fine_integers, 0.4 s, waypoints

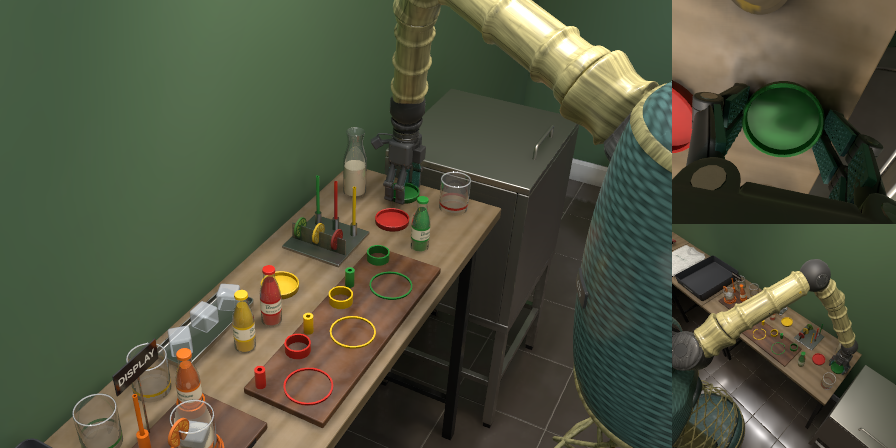R 454 -823 858, 0 0 -100, -42 -91 0, 80. Base. Camera 463 911 1946, 8 -82 -57, -100 -9 0
45443,-82281,85823,30663,-6777,14,7969,0,0,0

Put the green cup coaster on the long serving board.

45355,-82360,87480,30662,-6780,14,6996,1,0,3
